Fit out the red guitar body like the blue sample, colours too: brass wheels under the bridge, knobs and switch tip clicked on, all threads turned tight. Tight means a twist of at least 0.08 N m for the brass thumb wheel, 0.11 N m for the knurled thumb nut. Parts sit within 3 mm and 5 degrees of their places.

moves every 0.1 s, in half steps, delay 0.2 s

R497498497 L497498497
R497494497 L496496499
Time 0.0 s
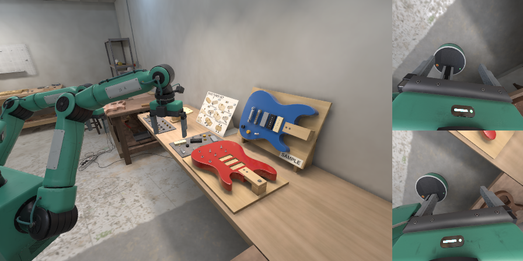C525 R473579410499600499593501464110e384549419 L365601482500600500593500463110e273562479

R496486499e503490503 L497486500e503490503
R496474499e500476503 L498474499e503478503
R497462497e502466504 L497464497e503466503
R497454497e503462503 L497456497e502462501
R497446500e506460499 L496446499e503458500
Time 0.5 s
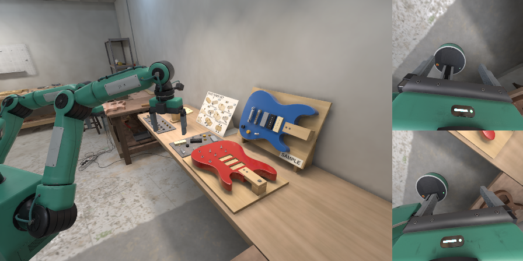C525 R473576410499600499593501464110e384547419 L365597482500600500593500463110e273559479

R497450500e504460501 L497450500e503460500
R497452497e503460503 L498454499e504460501
R497454497e502460501 L497456497e503460503
R497458497e500460503 L497458497e500462503
R497460497e500462503 L496460499e500462503
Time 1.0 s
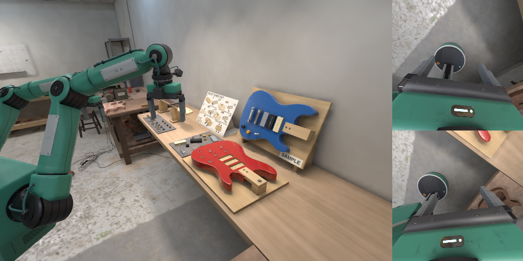C525 R473562410499600499593501464110e385535418 L365584482500600500593500463110e273548478

R497456500e502462504 L496458499e502462501
R497454500e503462503 L496456499e503462503
R497458497e500462503 L498458499e503462503
R497460497e500460503 L498460499e503462503
R496456499e500460503 L497458497e502460501
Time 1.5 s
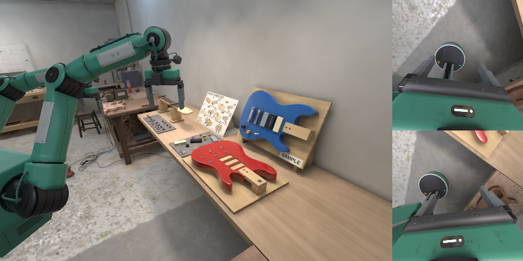C525 R473551410499600499593501464110e385524418 L365573482500600500593500463110e273536478

R496454499e502460504 L496456499e502460501
R497456497e502460504 L496456499e502462504
R497458497e502460504 L497458497e502462504
R496458499e500460503 L497460497e502460501
R496464499e499462504 L497464497e500462503
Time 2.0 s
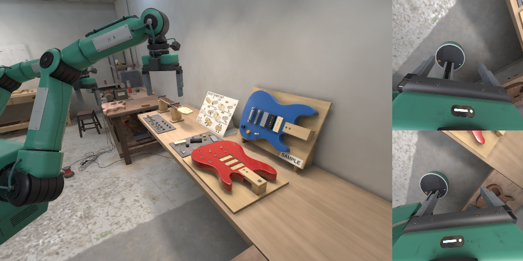C525 R473540410499600499593501464110e385513418 L365562482500600500593500463110e273525479

R497474497e501468506 L496474499e501470506
R497486497 L497486500
hold
hold
hold
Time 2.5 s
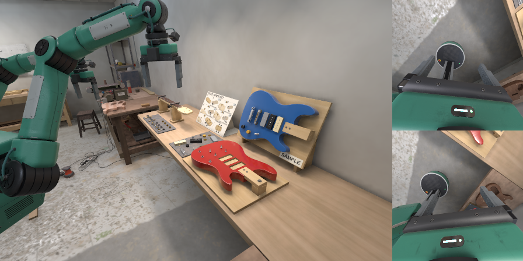C525 R473534409499600499593501464110e385504419 L365555482500600500593500463110e273516479

hold
hold
B502499498
B507496493
B515491486
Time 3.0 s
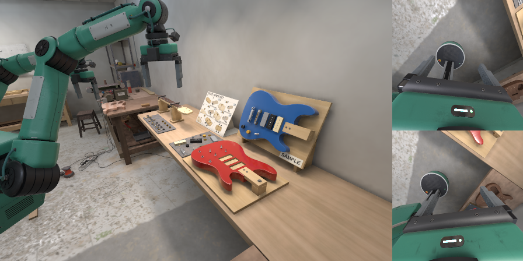C525 R473534409499600499593501464110e385504419 L365555482500600500593500463110e273516479

B522487480
B528483474
R504502501 B534480468
B539476462
B544473458
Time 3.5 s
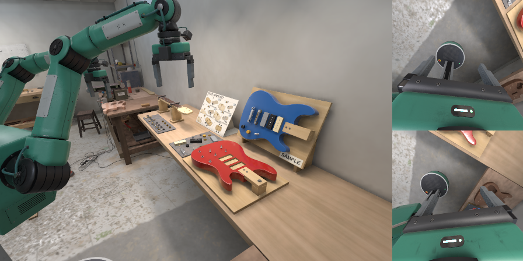C525 R485534406499600499591500458110e396504421 L383556485500600500590500456110e288517487

B548471454
B551469450
B553466447
B556464446
B557464445
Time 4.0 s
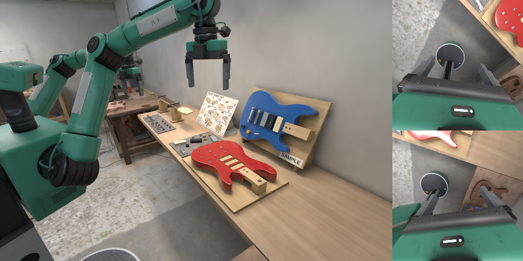C525 R513534391499600499582500443110e426504421 L425555487500600500581500442110e330516505

L498498496 B557464445
B556465445
B555466447
B552467449
B549469452
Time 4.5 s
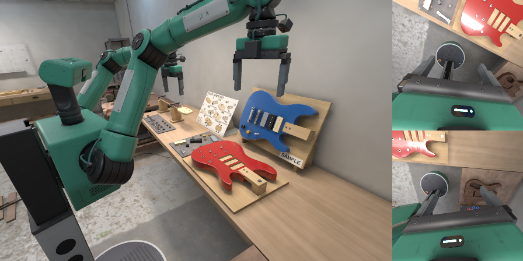C525 R543534368499600500568501427110e464504415 L477555480500600500567500426110e387516517

B546471456
B542474460
B536478465
B530482470
B525486476
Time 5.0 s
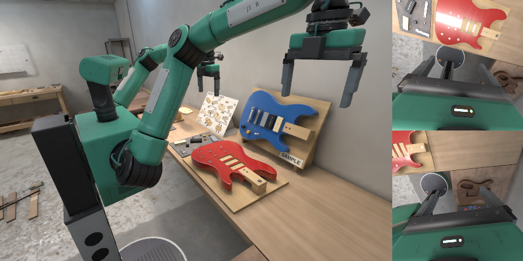C525 R564534344499600500555501417110e494504404 L518555465500600500554500416110e437516517

B518489483
B511493489
hold
hold
hold
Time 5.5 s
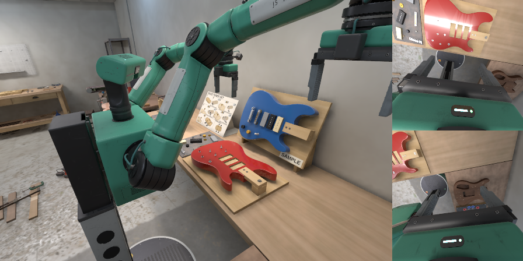C525 R571534333499600500549501413110e507504397 L533555458500600500548500412110e459516515

hold
hold
hold
hold
hold
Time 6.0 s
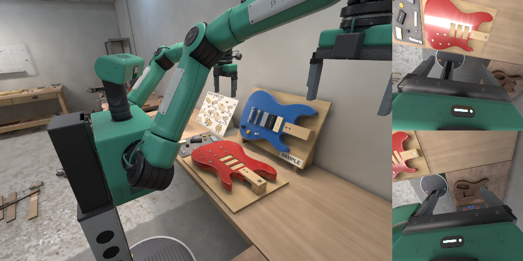C525 R570534334499600500549501413110e508504397 L533555458500600500548500412110e460516514

hold
L493508515500494500460
L491520529500486500460
L486536551500468500460
R497498503 L483546571500452500460
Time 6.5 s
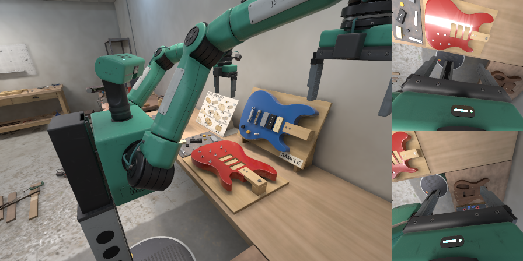C525 R570534333499600500549501413110e508504397 L532557460500600500551500414091e459516515

L478556583500442500464e460508552
L477560587500438500500e456506550
L476560589500436500500e459510549
L479560589500436500500e461512548
L479562589500436500500e463514542
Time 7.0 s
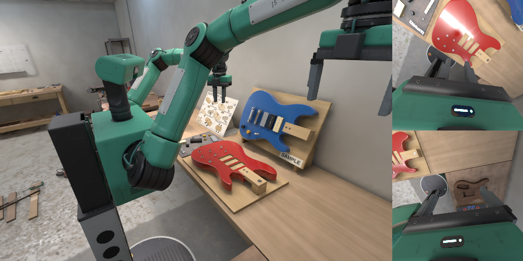C525 R570534334499600500549501413110e508504397 L528571480500600500585500448033e450518528

L479562589500436500500e464514538
L479560589501436498500
L480560587503438500500
L478562586502438501500e476530542
L480562587500436500500e476546551
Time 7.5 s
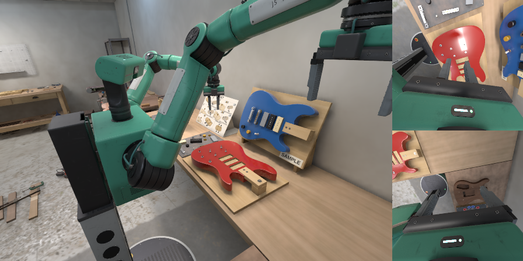C525 R570534334499600500549501413110e508504397 L523589504500600500600500506033e439522540

L479562589500436500500e474558556
L479560589500436500500e477566556
L480560587503436500500e475566552
L480562587503438500500e476568548
L480562584502438501500e478560539
